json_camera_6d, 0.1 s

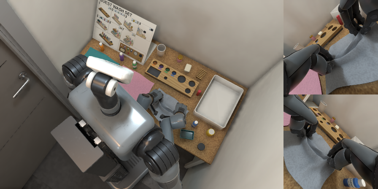R 210 111 1414, -1 36 93, 37 -86 34, 2, tips 19 43 120, 25 62 125, 6 61 126, -13 54 122. L 94 43 1473, 1 36 93, -67 70 -26, 4, tips 18 -46 119, 25 -66 125, 6 -68 123, -14 -64 121. Base. Camera 1408, 0 -36 -93
{"right": {"position": [0.210, 0.111, 1.414], "rotation": [-0.927, -0.351, 0.128, 0.374, -0.863, 0.339], "gripper": 0.002, "thumb": [0.019, 0.043, 0.120], "index": [0.025, 0.062, 0.125], "middle": [0.006, 0.061, 0.126], "ring": [-0.013, 0.054, 0.122]}, "left": {"position": [0.094, 0.043, 1.473], "rotation": [0.743, 0.623, -0.243, -0.669, 0.696, -0.260], "gripper": 0.004, "thumb": [0.018, -0.046, 0.119], "index": [0.025, -0.066, 0.125], "middle": [0.006, -0.068, 0.123], "ring": [-0.014, -0.064, 0.121]}, "base": [0.000, 0.000, 0.000]}

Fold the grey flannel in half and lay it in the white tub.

{"right": {"position": [0.211, 0.110, 1.410], "rotation": [-0.928, -0.351, 0.129, 0.374, -0.864, 0.339], "gripper": 0.000, "thumb": [0.021, 0.067, 0.108], "index": [0.023, 0.040, 0.116], "middle": [0.006, 0.046, 0.119], "ring": [-0.013, 0.053, 0.121]}, "left": {"position": [0.090, 0.043, 1.467], "rotation": [0.743, 0.625, -0.239, -0.670, 0.692, -0.268], "gripper": 0.000, "thumb": [0.021, -0.064, 0.110], "index": [0.023, -0.043, 0.117], "middle": [0.006, -0.062, 0.121], "ring": [-0.014, -0.061, 0.121]}, "base": [0.000, 0.000, 0.000]}
